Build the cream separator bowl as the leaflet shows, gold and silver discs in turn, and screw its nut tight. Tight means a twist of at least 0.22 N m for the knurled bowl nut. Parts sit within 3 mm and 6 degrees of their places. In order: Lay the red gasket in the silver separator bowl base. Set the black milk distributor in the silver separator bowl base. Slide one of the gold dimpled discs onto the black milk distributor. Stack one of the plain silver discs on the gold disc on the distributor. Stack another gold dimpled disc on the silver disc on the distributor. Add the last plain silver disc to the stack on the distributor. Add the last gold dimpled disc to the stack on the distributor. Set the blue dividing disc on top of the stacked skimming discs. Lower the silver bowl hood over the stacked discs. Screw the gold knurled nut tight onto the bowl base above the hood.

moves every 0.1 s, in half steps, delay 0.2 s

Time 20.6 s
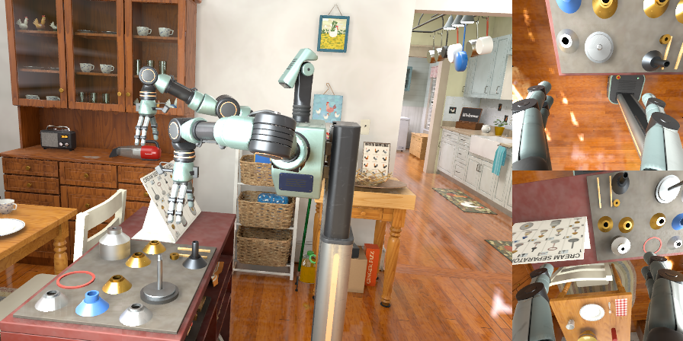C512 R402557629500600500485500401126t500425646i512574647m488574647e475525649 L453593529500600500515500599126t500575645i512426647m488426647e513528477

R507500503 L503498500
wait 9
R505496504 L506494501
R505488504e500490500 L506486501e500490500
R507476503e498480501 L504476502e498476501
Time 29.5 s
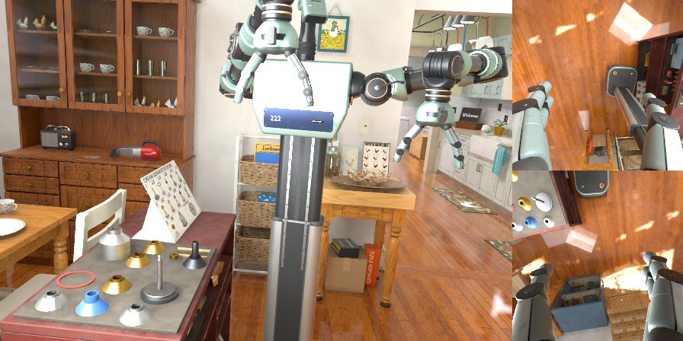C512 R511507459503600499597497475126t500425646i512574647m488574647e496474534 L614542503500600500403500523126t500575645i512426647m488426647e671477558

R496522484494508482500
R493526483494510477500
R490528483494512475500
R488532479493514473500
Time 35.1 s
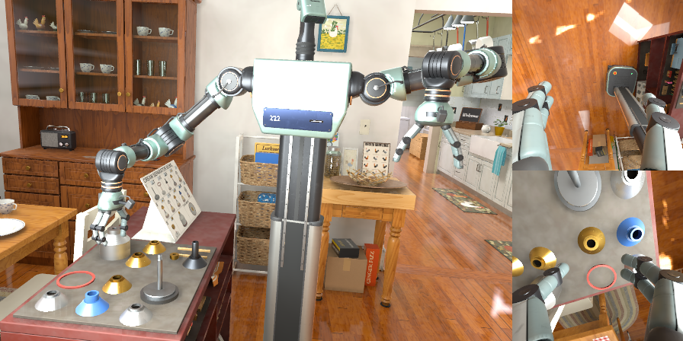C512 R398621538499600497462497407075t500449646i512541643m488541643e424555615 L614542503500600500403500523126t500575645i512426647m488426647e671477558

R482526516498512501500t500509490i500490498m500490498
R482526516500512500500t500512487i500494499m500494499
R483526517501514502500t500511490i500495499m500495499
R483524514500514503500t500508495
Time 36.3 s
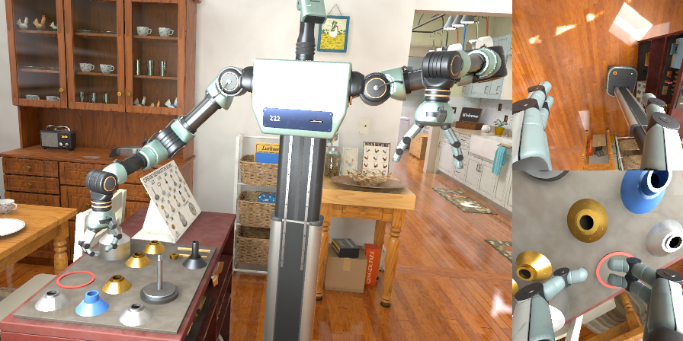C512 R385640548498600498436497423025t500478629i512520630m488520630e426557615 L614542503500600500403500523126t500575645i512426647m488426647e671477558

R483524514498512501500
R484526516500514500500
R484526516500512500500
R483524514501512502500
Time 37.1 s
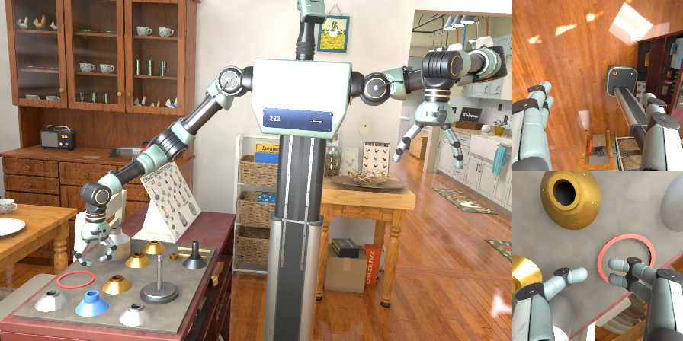C512 R378651554497600498423496436026t500478630i512521631m488521631e428559610 L614542503500600500403500523126t500575645i512426647m488426647e671477558

R493512510500506500500
R493510507500504500500
R495506506
R496504505
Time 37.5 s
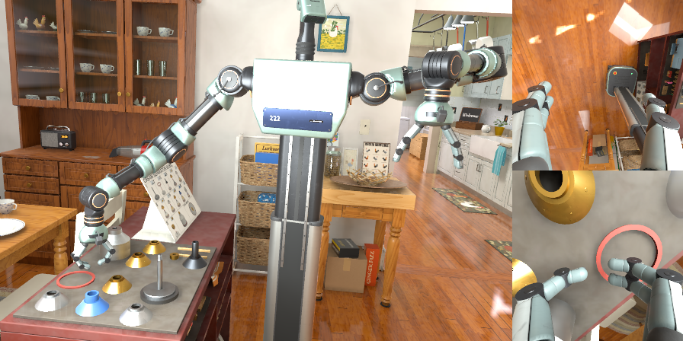C512 R376655556498600498420497440026t500478630i512521631m488521631e428559606 L614542503500600500403500523126t500575645i512426647m488426647e671477558

hold
hold
hold
R500502503
R500506500
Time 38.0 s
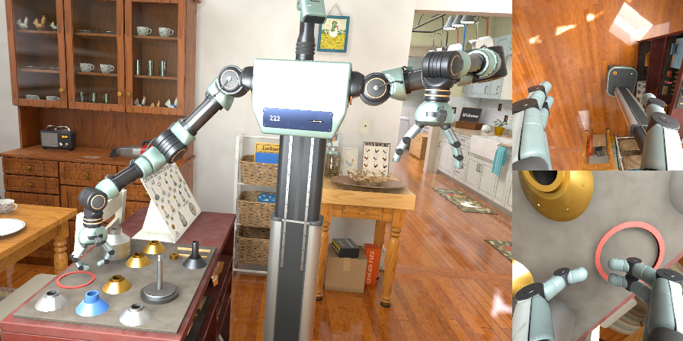C512 R375656557497600498420497441026t500478630i512521631m488521631e428559605 L614542503500600500403500523126t500575645i512426647m488426647e671477558

R500508500500500503500
R500510500
R501510502
R501508502
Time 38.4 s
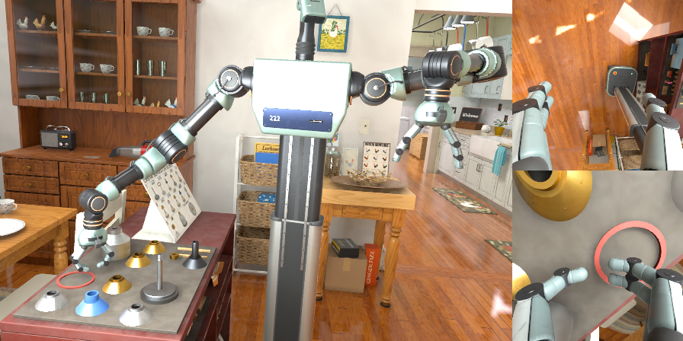C512 R375658557496600498420496441026t500478630i512521631m488521631e429559604 L614542503500600500403500523126t500575645i512426647m488426647e671477558

R501508502
R501508502
R501506502
R501504502
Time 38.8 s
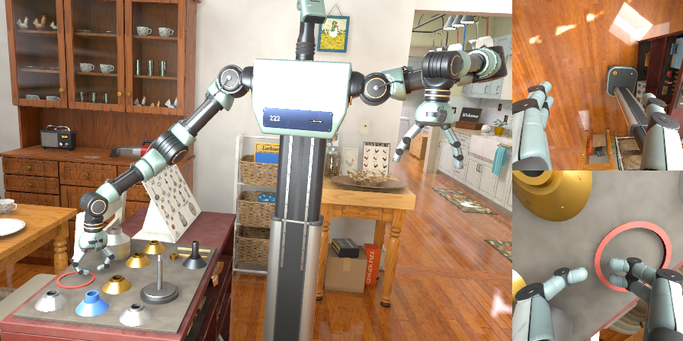C512 R375660556496600498420496441026t500478630i512521631m488521631e429560601 L614542503500600500403500523126t500575645i512426647m488426647e671477558

R501504502
R500506503
R501506502
R501504502
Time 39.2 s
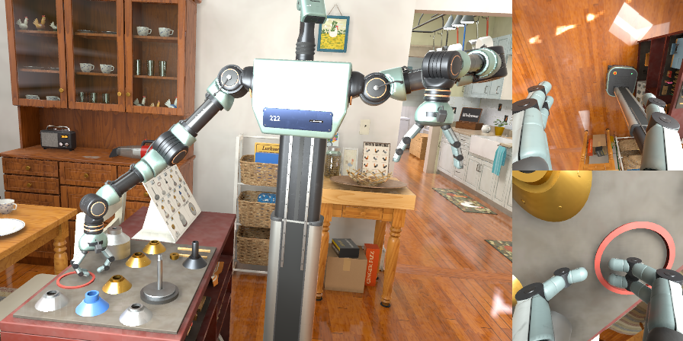C512 R375662557496600498420496441026t500478630i512521631m488521631e430560599 L614542503500600500403500523126t500575645i512426647m488426647e671477558

R501504502
R500504503
R501504502
R501504502
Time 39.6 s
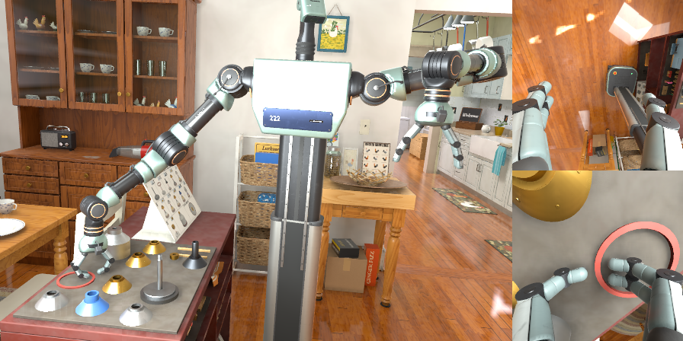C512 R375663556496600498420496441026t500478630i512521631m488521631e430560597 L614542503500600500403500523126t500575645i512426647m488426647e671477558

R501498502
hold
hold
hold
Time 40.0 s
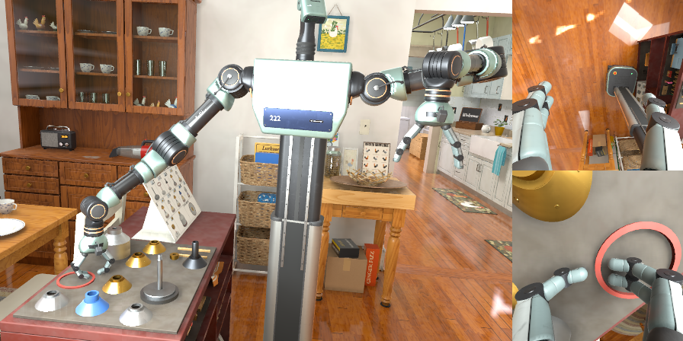C512 R375663556496600498420496441026t500478630i512521631m488521631e430559596 L614542503500600500403500523126t500575645i512426647m488426647e671477558

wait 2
Rt500502500i500498500m500498500
R500498500t500505500i500495500m500495500
Ri500495500m500495500
Rt500504500i500494500m500494500
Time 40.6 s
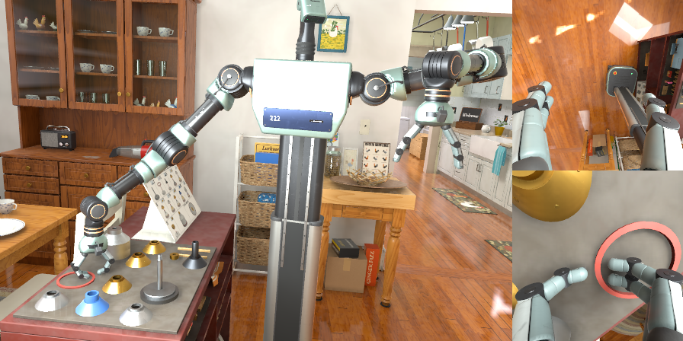C512 R375663556496600498420496441024t500479630i512520631m488520631e430559596 L614542503500600500403500523126t500575645i512426647m488426647e671477558

Rt500503500i500494500m500494500
Ri500494500m500494500
Rt500503500i500494500m500494500
Rt500504500i500494500m500494500
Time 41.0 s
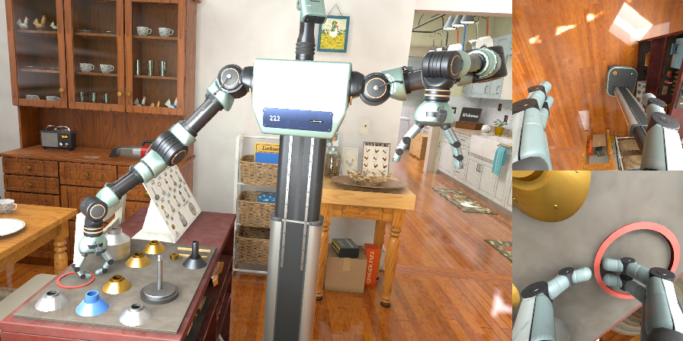C512 R375663556496600498420496441014t500483630i512514631m488514631e430559596 L614542503500600500403500523126t500575645i512426647m488426647e671477558

Rt500504500i500494500m500494500
Rt500502499i500495499m500500499
R502500503i500499498m500498498
R502502503t500502497i500498497
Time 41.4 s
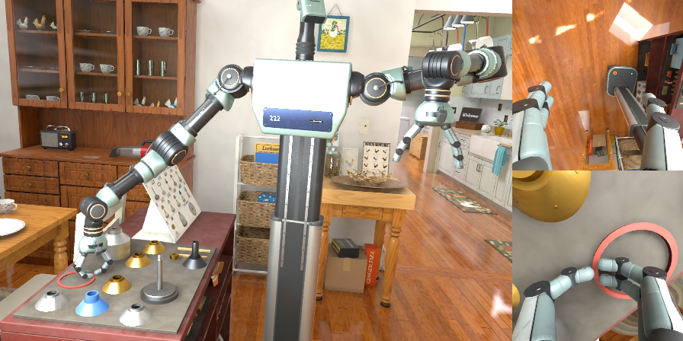C512 R375663556496600498420496441004t500487630i512508632m488508632e430559596 L614542503500600500403500523126t500575645i512426647m488426647e671477558

R501502502t500502498m500497498
Ri500498499
hold
R501502502
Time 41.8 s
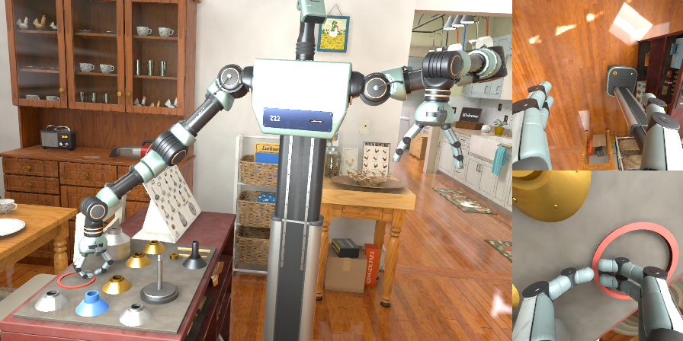C512 R375664556496600498420496441004t500486629i512508630m488508630e430559595 L614542503500600500403500523126t500575645i512426647m488426647e671477558

hold
hold
hold
hold
hold
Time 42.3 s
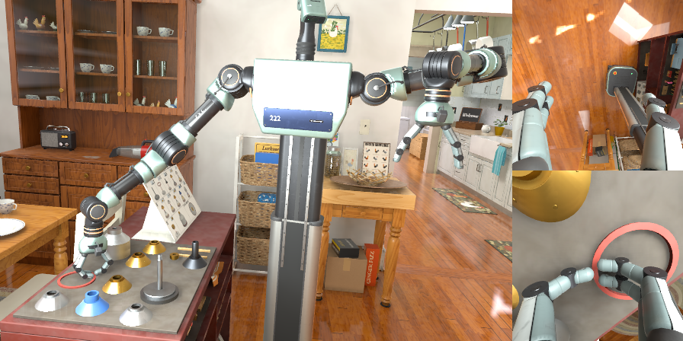C512 R375664556496600498420496441004t500486629i512508630m488508630e430559595 L614542503500600500403500523126t500575645i512426647m488426647e671477558

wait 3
R501502502
hold
hold
R501498502
R501494502
R500488503
R500480503
R506468501
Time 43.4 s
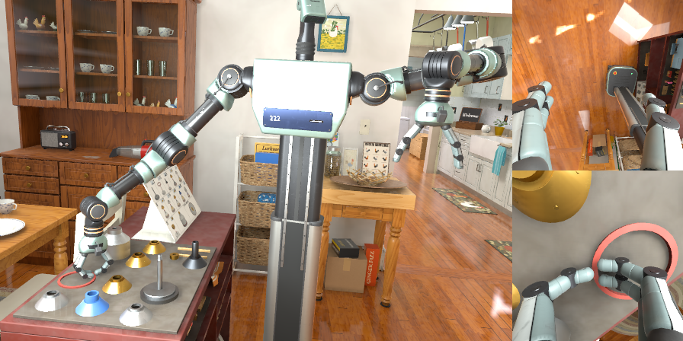C512 R375663556496600498420496441004t500486629i512508631m488508630e430559596 L614542503500600500403500523126t500575645i512426647m488426647e671477558

R514456499
R528450497497500502500
R540448494495500504500
R557448491495500504500
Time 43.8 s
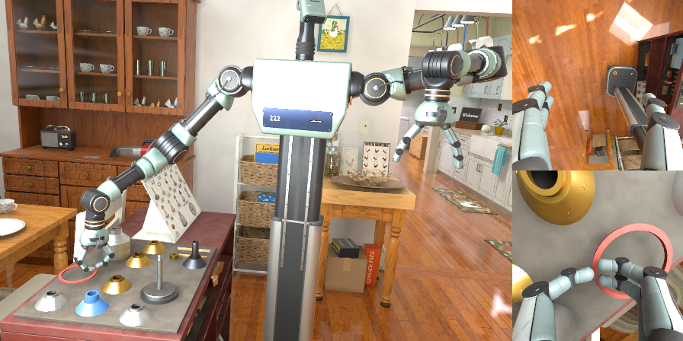C512 R376657556496600498420496441004t500487629i512508631m488508630e429560605 L614542503500600500403500523126t500575645i512426647m488426647e671477558

R569446487495500506500
R576448485495500506500
R576452485494500505500i500497498m500498500
R577454487494500505500
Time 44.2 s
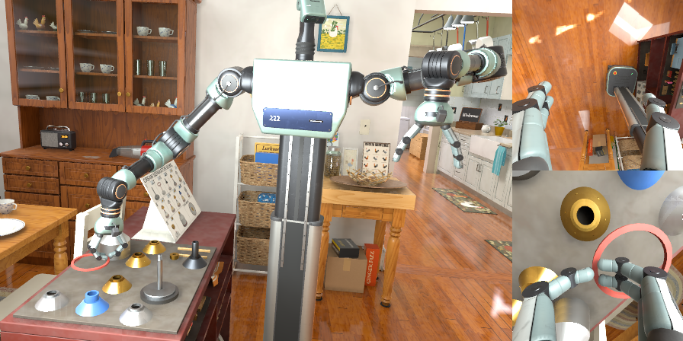C512 R390645553491599494420489441004t500487629i512508631m488508630e428558621 L614542503500600500403500523126t500575645i512426647m488426647e671477558

R578452486495500506500
R578452486495500506500
R578454486495500506500
R580458484495500506500
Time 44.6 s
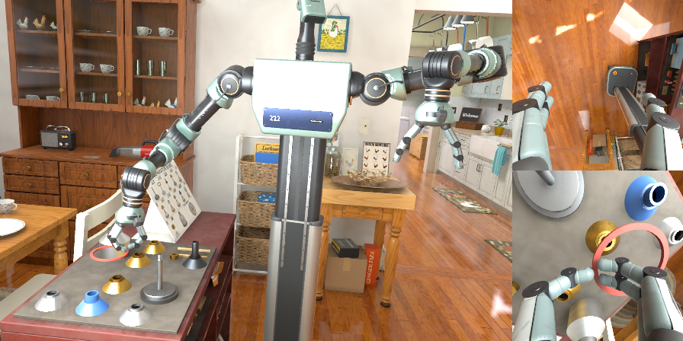C512 R404636550487599490420484442004t500487629i512508631m488508631e430557630 L614542503500600500403500523126t500575645i512426647m488426647e671477558

R580464484495500506500
R584474484495500506500
R587482484495500506500
R584490484495500506500t500503500m500497498
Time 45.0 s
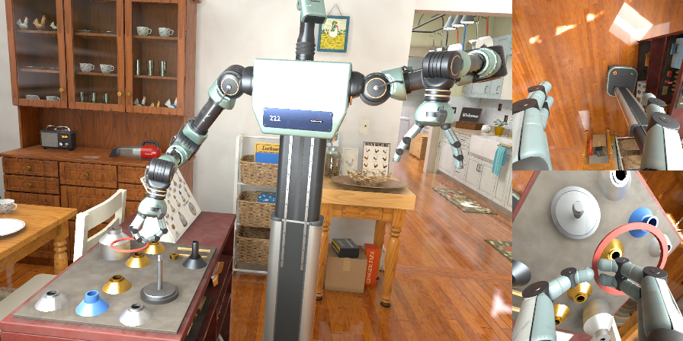C512 R423626546481597486422476443004t500487629i512508631m488508631e437562633 L614542503500600500403500523126t500575645i512426647m488426647e671477558

R581498486495500506500
R568504488
R549506492500500503500
R526504496
